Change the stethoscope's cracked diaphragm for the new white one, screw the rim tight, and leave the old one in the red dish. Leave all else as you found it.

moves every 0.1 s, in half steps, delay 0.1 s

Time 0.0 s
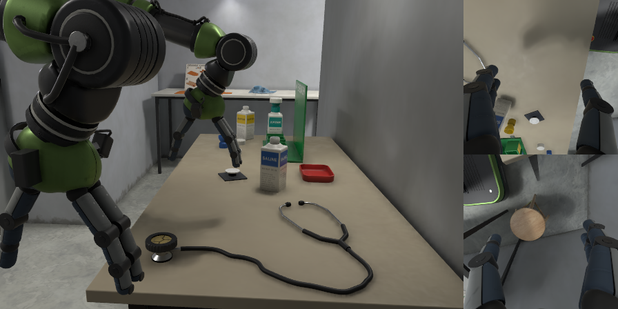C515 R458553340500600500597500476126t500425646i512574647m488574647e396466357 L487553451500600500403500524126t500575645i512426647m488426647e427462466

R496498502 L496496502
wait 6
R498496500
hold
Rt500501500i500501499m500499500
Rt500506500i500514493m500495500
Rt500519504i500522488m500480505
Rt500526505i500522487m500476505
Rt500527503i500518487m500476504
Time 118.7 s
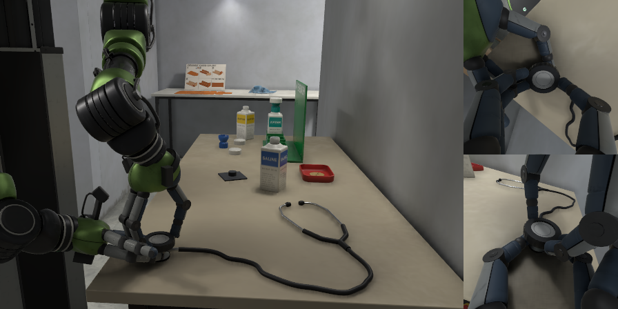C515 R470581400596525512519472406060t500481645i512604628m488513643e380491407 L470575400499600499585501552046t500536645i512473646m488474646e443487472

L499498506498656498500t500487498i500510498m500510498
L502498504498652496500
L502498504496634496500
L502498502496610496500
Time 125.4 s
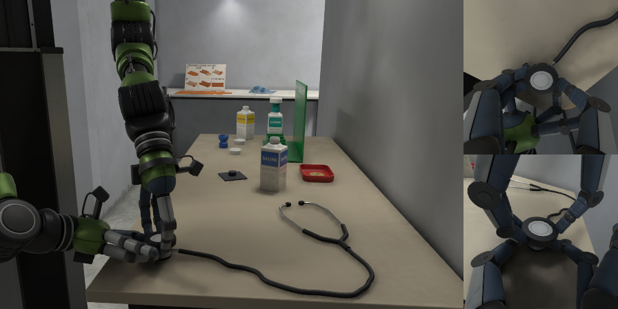C515 R470580400596525512519472406081t500463644i512604628m488518638e380491407 L471576402500600500545500410045t500534644i512471646m488472646e440491496

Rt500496501m500515501
Rm500510503
Rm500500503
Rm500494502
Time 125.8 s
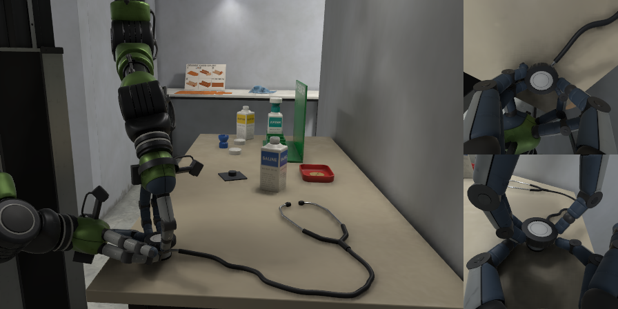C515 R470580400596525513519472406089t500461644i512604628m488530640e380491407 L470576402500600500545500410045t500534644i512471646m488472646e440491496

Rm500493501
hold
hold
R486500500
R472498497m500499500
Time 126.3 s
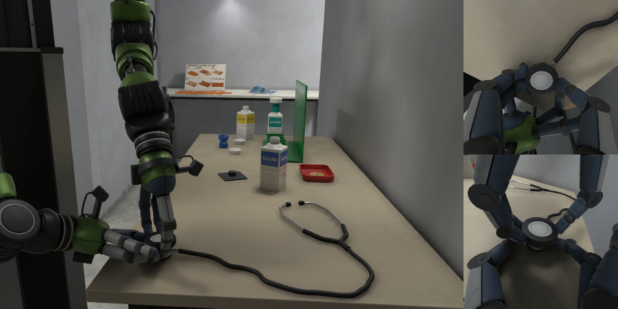C515 R470580400596525513520473406085t500461644i512604628m488523641e380491407 L470576402500600500545500410045t500534644i512471646m488472646e440491496

R458496497
R450494494
R444488496t500498500
R446484494t500497500
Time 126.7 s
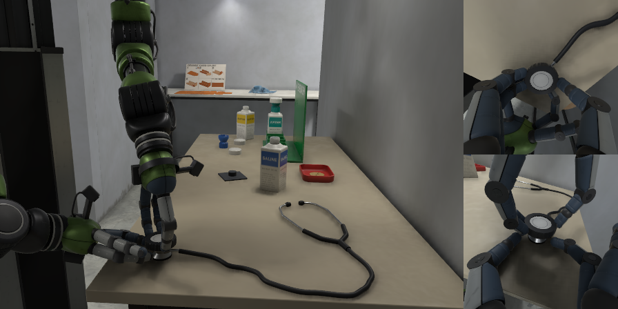C515 R464580399596525513520472406087t500459644i512604628m488522641e376491411 L471576402500600500545500410045t500534644i512471646m488472646e440491496

R458486497m500500502
Rm500499504
Rm500498503
Rm500499503
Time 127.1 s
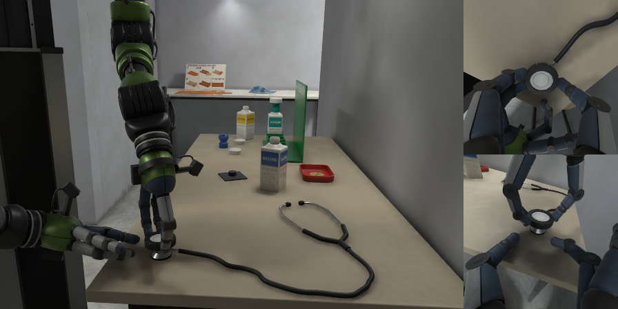C515 R458578399596525512519472406089t500457644i512604628m488522643e373491415 L470576402500600500545500410045t500534644i512471646m488472646e440491496

Rm500499502
Rm500500502
hold
L498498502500492500500
L498498502500484500500
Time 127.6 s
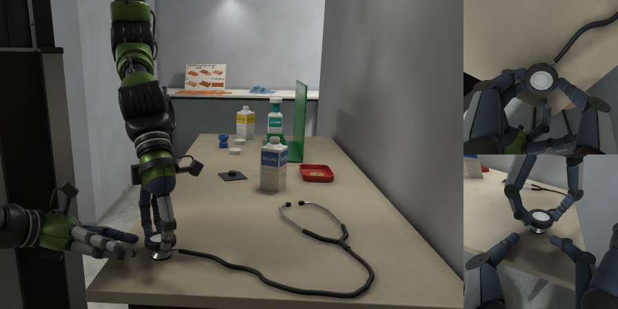C515 R457578399596525512519472406089t500457644i512604628m488522646e373491415 L470576402500600500545500411045t500534644i512471646m488472646e440491496

L498498502500472500500
L498498500500462500500
L500498500500458500500
L500498500500458498500
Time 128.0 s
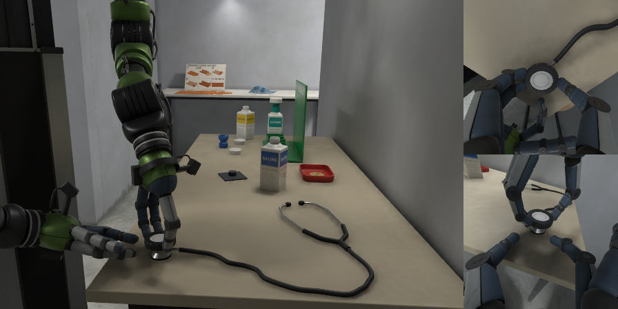C515 R457578399596525512519472406089t500457644i512604628m488522646e373491415 L470576402500600500560500420045t500534644i512471646m488472646e440491495

L500498500500468498500
L498498500500478498500
hold
hold
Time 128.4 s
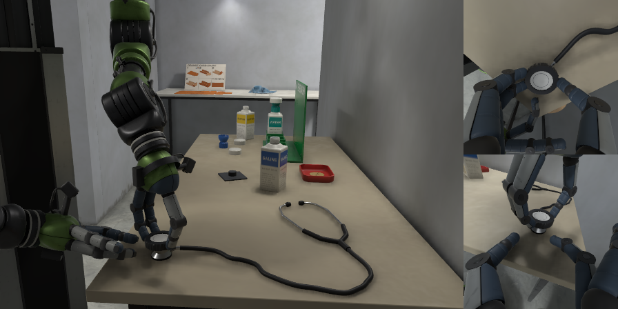C515 R457578399596525512519472406089t500457644i512604628m488522646e373491415 L470576401500600500571500430045t500534644i512471646m488472646e440491493

hold
hold
hold
R492490499t500484501i500454519m500536500 Lt500488498i500511498m500509498
R486480498 L500496502t500501500i500501500m500501500
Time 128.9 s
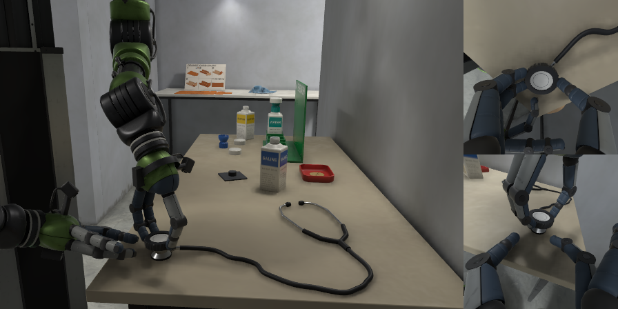C515 R457578399596525512519472406091t500454645i512596634m488527647e373491415 L470576401501600500571500430045t500534644i512471647m488472646e440491493

R478470498i500462513m500531499 L500494502t500501500i500499500m500499500
R476462499 L500492504t500502500i500497500m500497500
R472460499 L498486504t500503500i500496500m500496500
R474458499 L498476504t500508500i500489500m500489500
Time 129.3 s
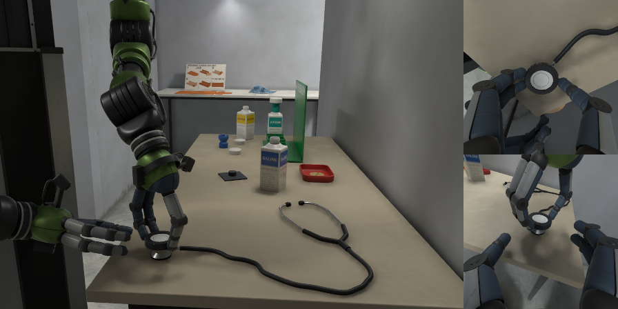C515 R454573398596525512519472406100t500441646i512559646m488557647e370489421 L471575401501600500571500430051t500537645i512468647m488469646e440491494

R474460499 L498460502t500518500i500482499m500482500
R476462499 L500444500t500523500i500476499m500476500
R478466498 L500424500t500516501i500482500m500481500
R480470500 L500410500t500507501i500489500
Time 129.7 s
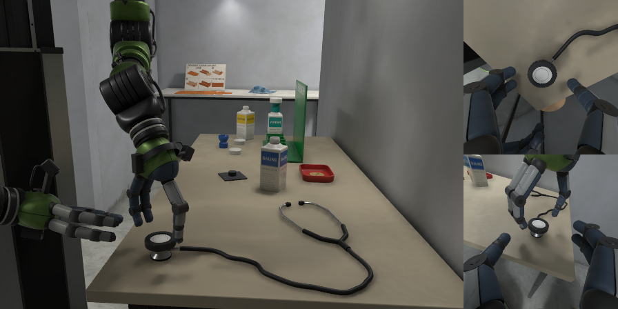C515 R450567398596525512519472406100t500441646i512558647m488558647e368488427 L470567401501600500571499430095t500558645i512446647m488447647e440491496

R482474498 L500408502t500501500
R484478500 L498416502
L498442502
L498466502
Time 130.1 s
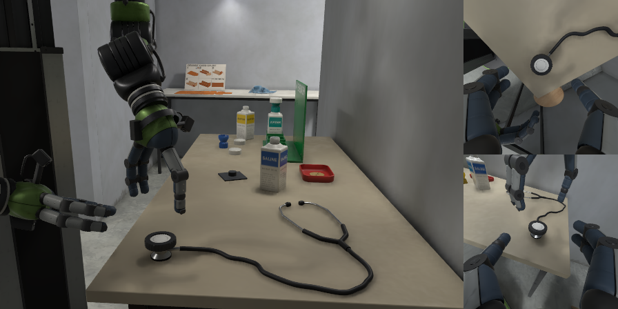C515 R448563397596525512519472406100t500441646i512558647m488558647e368487431 L470554401501600500571499430100t500559645i512442647m488443647e439491498

R498496500
hold
hold
hold
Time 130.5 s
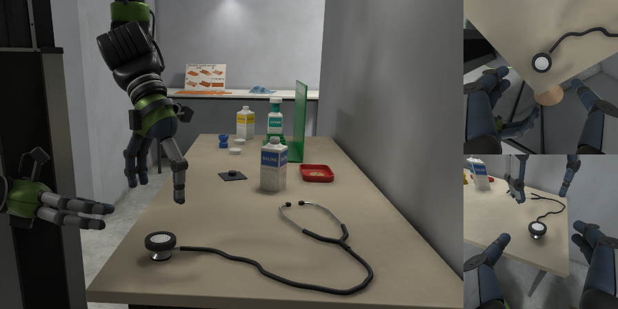C515 R448563397596525512519472406100t500441646i512558647m488558647e368487431 L470553402501600500571500430100t500559645i512442647m488442647e439491498

hold
hold
hold
hold
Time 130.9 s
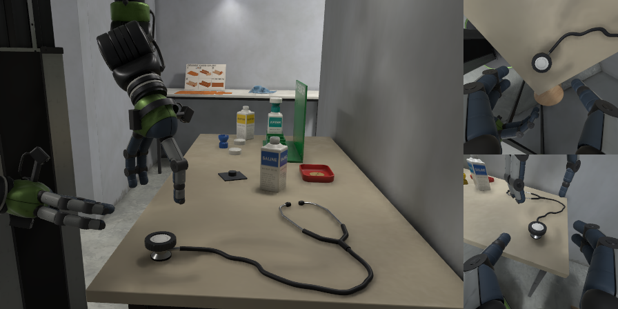C515 R448563397596525512519472406100t500441646i512558647m488558647e368487431 L470553402501600500571500430100t500559645i512442647m488442647e439491498

hold
hold
hold
hold
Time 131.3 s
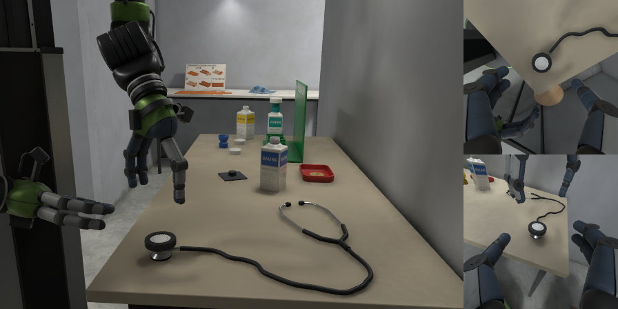C515 R448563397596525512519472406100t500441646i512558647m488558647e368487431 L470553402501600500571500430100t500559645i512442647m488442647e439491498

done
